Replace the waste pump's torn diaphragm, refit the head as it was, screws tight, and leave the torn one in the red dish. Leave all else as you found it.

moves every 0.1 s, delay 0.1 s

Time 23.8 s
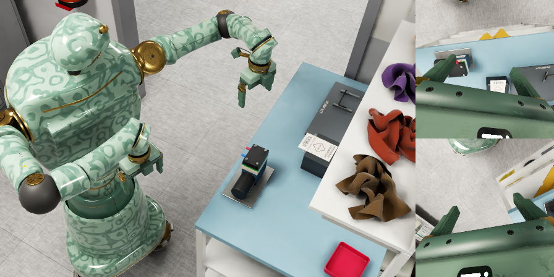C551 R456791442500600500577500564110e408725389 L541769509500600500576500565110e519743572

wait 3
Re500499501 Le498494502
Re499498501 Le497490503
R499501501e499498502 L499500501e497489503
Re499498502 L499501500e497489504
Re498496502 Le497486504
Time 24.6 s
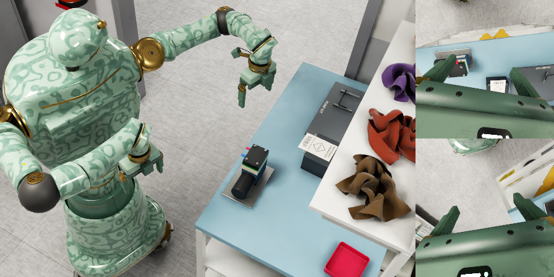C551 R456791442500600500577500564110e408724390 L541769509500600500576501565110e518740573

Re498495503 Le497484504
Re498495503 Le497484504
Re498495503 Le497484503
R500500500e498495503 L500500500e497484503
Re498495503 Le497485503
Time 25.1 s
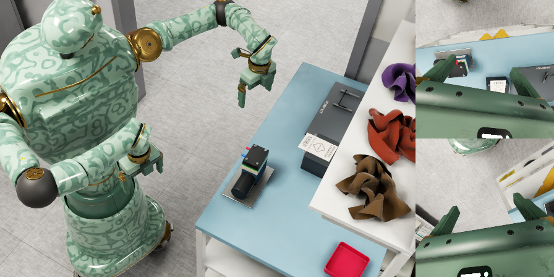C551 R456791442500600500577500564110e407721391 L541769509499600500576501564110e517732575

R500499501e498496503 Le498487502
Re498496503 Le498488501
Re497495503 Le498488501
Re497494504 Le498487501
Re497493504 L500499501e498485501
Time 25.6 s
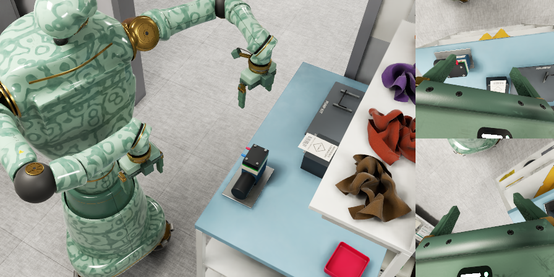C551 R456791442500600500577501564110e406719393 L541769509499600500576501564110e516725577

Re497494504 Le498486501
Re497494504 Le498487500
R500499501e497494505 Le499487500
Re497494505 Le499488500
Re497494504 Le499490499
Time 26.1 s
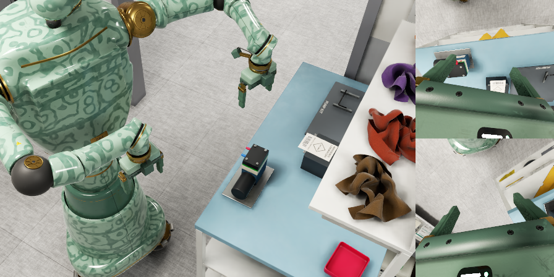C551 R456791442500600499577501564110e405715396 L541769509499600499576501564110e514717577

R500499500e498495503 L499499500e499492499
Re498496502 Le499494500
L500498500
Re499498500 Le500497500
hold
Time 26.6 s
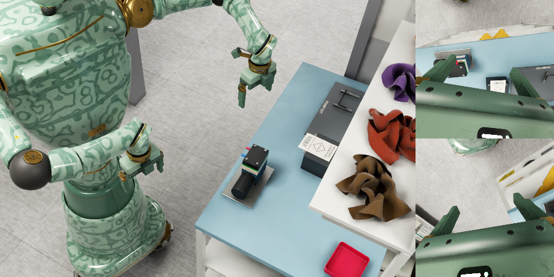C551 R456791442500600499577501564110e405713398 L541769509499600499576501564110e514714577

hold
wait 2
L499499500
R499499499 B500501500
R498499499 L498499499 B500502500
R498499499 L498499499 B500502500
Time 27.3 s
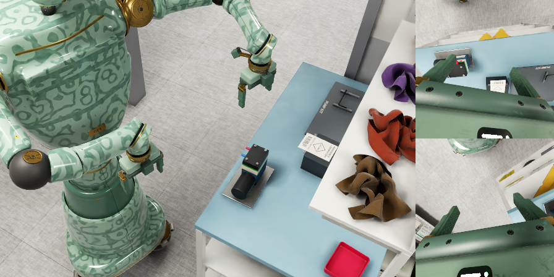C551 R456791442500600499577501564110e405713398 L541769509500600499576501564110e514713577

R498499499 L498500499 B500503499
R497499498 L496499498 B500504499
R496500497 L496499498 B500504499
R496500497 L496500498 B500505500
R496499497 L495500497 B501505500
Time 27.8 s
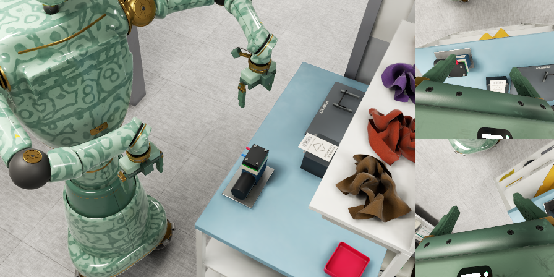C551 R456791442500600499577501564110e404713398 L541769509500600499577501564110e515714578

R496499497 L495499497 B501506499
R495500496 L495499497 B500506499
R494500496 L494500496 B500507499
R494499496 L493500497500499500500 B500508499
R494499496 L493499496 B500509499
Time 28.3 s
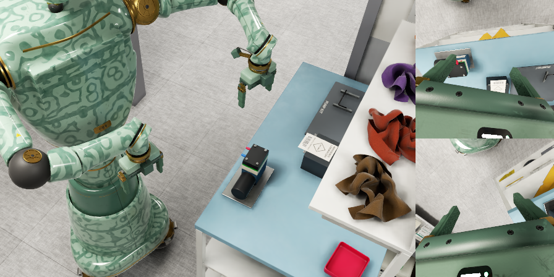C551 R456791442500600499577501564110e404712398 L541769509500600499577501564110e518714579

R494500495 L493499496 B501509499
R493500495 L493500496 B501509498
R492499494 L492500495 B500510498
R492499494500499500500 L491499494 B500510499
R492499494 L491499495 B501511499
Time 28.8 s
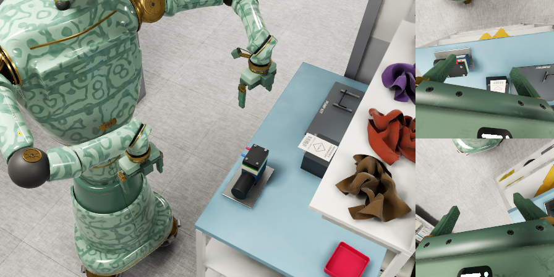C551 R456791441500600500577500564110e404712398 L541769509500600499577501564110e523716580

R492500493 L491500494 B501512498
R492500493 L491500494 B501512498
R491500493 L490500494500499500500 B500512498
R489499493 L489499494 B500513498
R489499493 L489500494 B501513498
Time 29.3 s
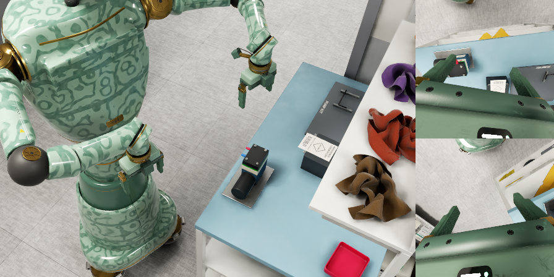C551 R456791441500600500577500564110e403711399 L541769509500600499576501564110e529718581

R491500493500499500500 L489500493 B501513499
R491500491 L490500492 B501514499
R489500491 L489500493 B501515498
R489499492 L488500493 B501515497
R489500492 L488499492500499500500 B500515498
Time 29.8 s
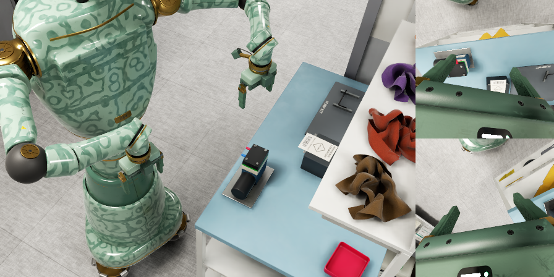C551 R456791441500600500577500564110e402711401 L541769509500600499577501564110e537721582

R489500491 L487499492 B500515498
R488500491 L487499492 B501516498
R488499491500499500500 L487500492 B501516498
R488500490 L488501492 B501516498
R488500490 L487500492 B501516498
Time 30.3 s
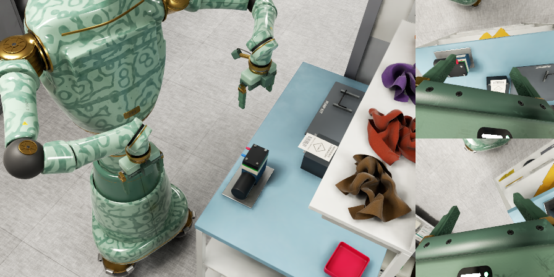C551 R456791441500600500577500564110e400710403 L541769509500600499577500564110e545724581

R487500491 L486499492500499500500 B501517497
R487499491 L486499491 B501517497
R488499490 L487500492 B501517498
R488500490500499500500 L487500491 B501518498
R487500490 L486500491 B500518497
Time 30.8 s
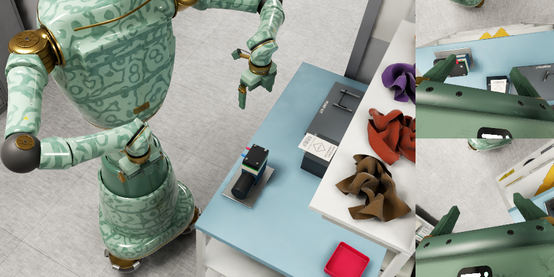C551 R456791441500600500577500563110e398710407 L541769509500600500577500564110e554726579

R487500491 L486500492 B500518497
R487500490 L485499491500499500500 B501517498
R487500490 L486499491e500507486 B501517498
R487500489 L486500490 B501518498
R487500490500499500500 L486500491 B501518497
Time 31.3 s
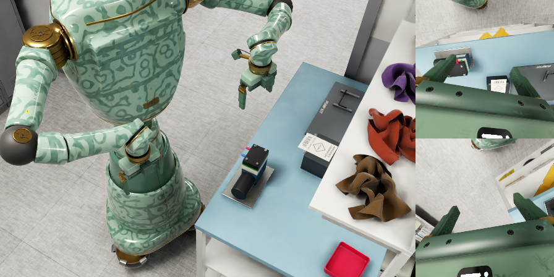C551 R455791441500600500577500563110e395709412 L541769508500600500577500564110e563729576

R487499491 L486500492 B501518497
R486499490 L486500491 B501518498
R487500490 L486500491500499500500 B501517498
R487500490 L486499491 B501517498
R486500490 L485499491 B501518497
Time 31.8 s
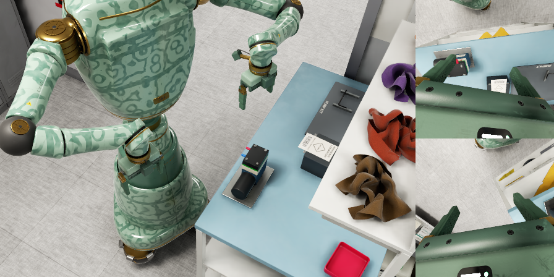C551 R455791441500600500577500563110e393709419 L541769508500600500577500564110e571731573

R487499490499499500500 L486500492 B501518497
R488500490 L487500492 B501517498
R488500490 L487499492e498505485 B500517498
R487500490 L486499491500499500500 B500517498
R488499491 L486500492 B501517497
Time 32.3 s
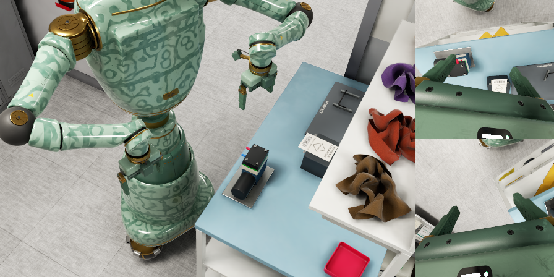C551 R455791441500600500577500563110e390708426 L541769508500600500577500563110e579732568

R488499491500499501500 L487500492 B501517498
R488500491 L488500492 B501516498
R489500491 L488499492 B501516498
R488500491 L486499492 B501516497
R488499491 L487500492 B501516497
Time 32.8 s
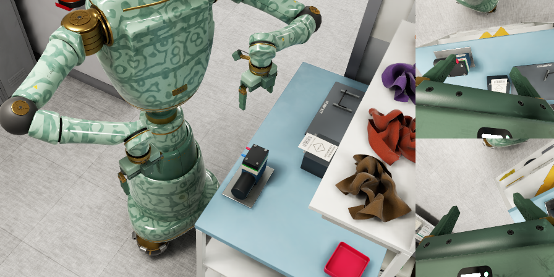C551 R455791441500600500577500563110e390708434 L541769508500600500577500563110e585732564

R489499492 L489500493499499501500 B501515498
R490500492 L488500493e495504489 B500515498
R489500492 L488499493500499500500e494503486 B500515498
R489499493500499500500 L488499494 B501514498
R490500492 L489500493 B501513498
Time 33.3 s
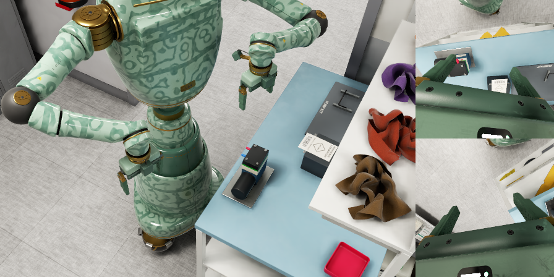C551 R455791442500600500578500563110e389708442 L541769508500600500577500564110e590733560

R491500492 L490500493 B501513498
R490500493 L490499494 B501513499
R491499494 L490499495 B500513499
R491500494 L491500494 B500512498
R491500494 L491500494 B501511498
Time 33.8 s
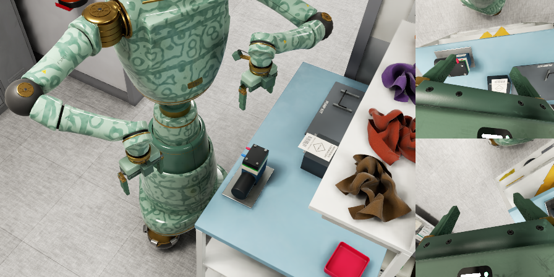C551 R455791442500600500578500563110e390707448 L542769508500600500577500563110e593732556

R491500493 L490499494 B501511498
R492500493 L492500495500499500500 B500511499
R493499495500499500500 L492500496 B500510499
R494499496 L492499497e495503493 B501509499
R493500495 L492499495 B501509498
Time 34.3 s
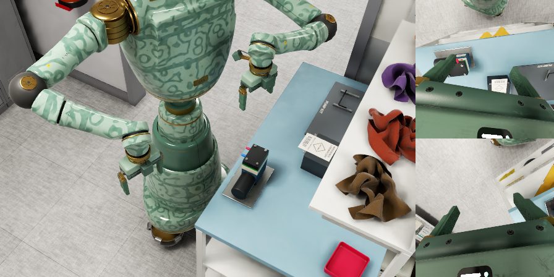C551 R455791442500600500578500563110e390707454 L542769508500600500577500563110e596732553

R493500495 L493500495 B500509499
R494499496 L494500497 B500508499
R495499497 L495499498 B500507499
R495500496 L495499497 B500507499
R495500496 L495500496 B501506499
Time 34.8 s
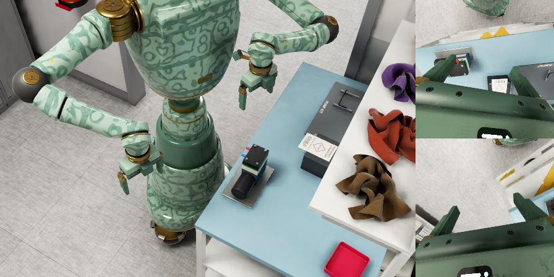C551 R455791442500600500578500563110e391707459 L542769508500600500578500563110e597732552

R496499497 L495500497 B501505499
R497500498 L496500498 B500505499
R497500498 L496500498 B500505500
R497499499 L497499499 B500504500
R498499498 L498499499500499500500 B500503500
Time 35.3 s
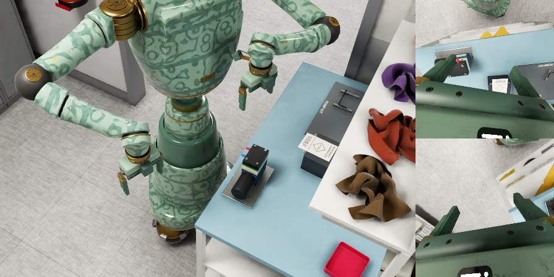C551 R455791442500600500578500563110e392707461 L542769508500600500578500563110e598732550

R498500498 L498500499 B500502499
R498500499 L498500499 B500502499
hold
hold
hold
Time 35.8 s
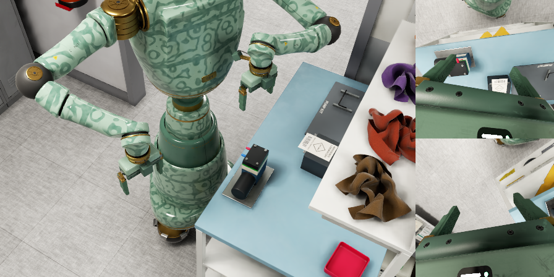C551 R455791442500600500578500562110e393707463 L542769508500600500577500563110e599731550

R499500500 L499500500
hold
hold
L501500501500499500460
L508503505500495500460
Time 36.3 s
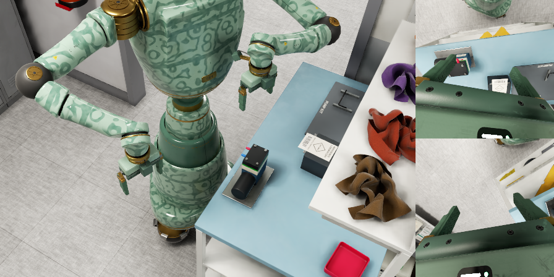C551 R455791442500600500578500562110e392707463 L541769508500600500577500563110e599732550

L517508511500490500460
L531514520500483500460e517509537
L542519527500476500460e520511552
L549523532500471500477e518510561
L549523532500471499500e515506562
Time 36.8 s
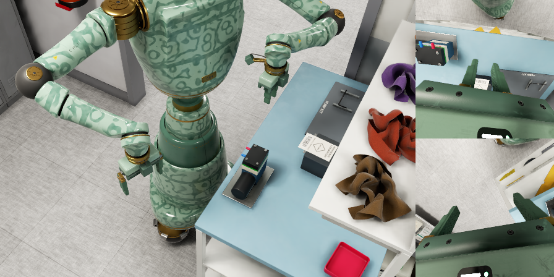C551 R455791442500600500578500562110e392707463 L557776517499600500554500584016e606735565

L549523532500471499500e510502561
L550523531500470499500e506497560
L549522531500471499500e502492555
L550522532500471500500e500489551
L550523532500471500500
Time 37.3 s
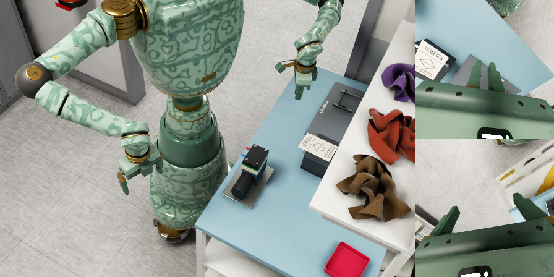C551 R455791442500600500578500562110e392707463 L584789533500600500502500600015e611735598

L550523532500470499500
L549522531500471499500
L549522531500471499500
L549522531500471499500
L549521531500471499500
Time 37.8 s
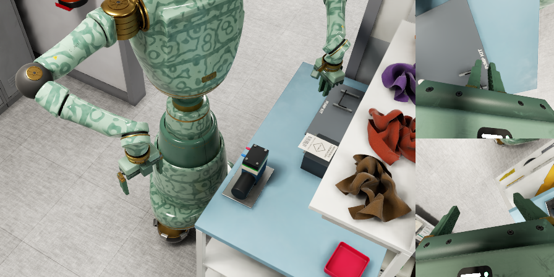C551 R455791442500600500578500562110e392707463 L611802549500600500449500586015e610727617

L548521530500472499500
L546520528499473499500
L535516522499479499500
L522510514500486500500
L510505507500493500500
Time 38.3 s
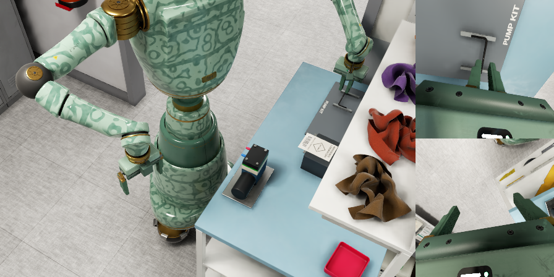C551 R455791442500600500578500562110e392707463 L634812562500600500416500554015e609724622

hold
hold
hold
hold
hold
L499507501
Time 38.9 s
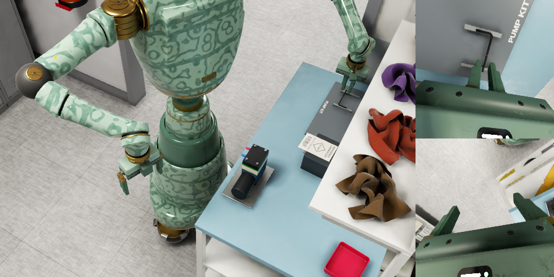C551 R455791442500600500578500562110e392707463 L636813563500600500414500551015e609724622

L499514502
L499518502
L498519502499501500500
L499516502
L500511501
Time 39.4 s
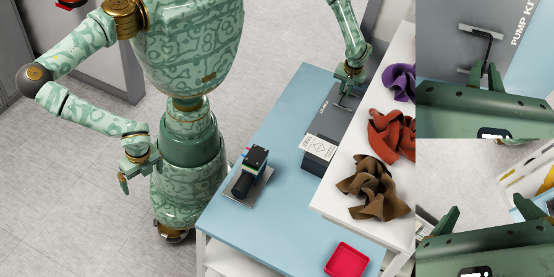C551 R455791442500600500578500563110e392707463 L635821564500600499414500552015e609728621

hold
hold
L500500500
L499500500500500500485
hold
L500500501
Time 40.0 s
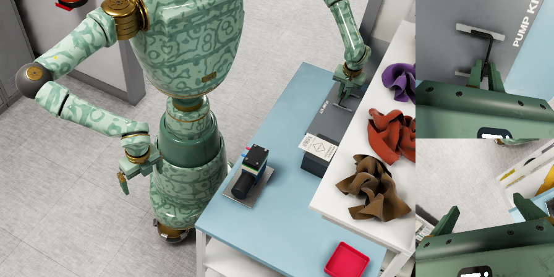C551 R455791442500600500578500562110e392707463 L635823564500600499414500551010e608730620

hold
hold
hold
R509499506501501498460 L499490500
R520498513503503496460 L497481498
R535497523505505493460 L487478490500502503500
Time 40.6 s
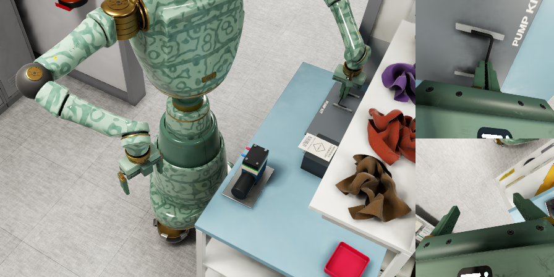C551 R456791443501600501578499562095e393707462 L635822564500600499414500551003e608729621

R547497531507506491466 L475481481499505507500
R554496535509507490500 L462486471498508512500
R555496536510507490500e530503484 L452491464497510515500
R556495537510507489500 L447491459496511516500
R556494537510507489500 L447490458495511517500
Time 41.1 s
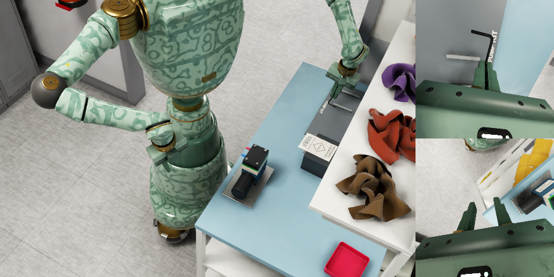C551 R481789458517598512583479551036e405709455 L619813553485599498421489561003e609729618

R556494537510507489500 L448488459494511517500
R556494536510507490500 L450487459493510516500
R557493535511507490500 L450486458493510516500
R557493535511507490500 L450485458492510516500
R556492534511507490500 L451484458492509516500
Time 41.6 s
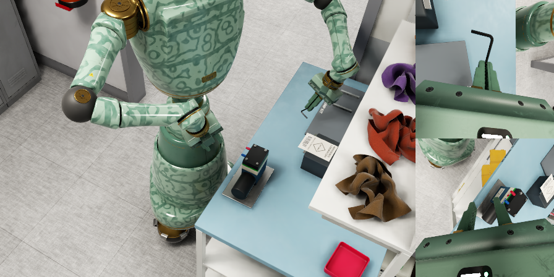C551 R512787476537589526583456535036e425715449 L591806531455589494441475577003e609739605

R557491535512506490500e542515501 L451483458491509516500
R557491533512506491500 L452483459490509515500
R554491530511506491500 L455485461491508514500
R541493523509505493500 L465488470493505511500
R526494515506503495500 L477491481495503507500
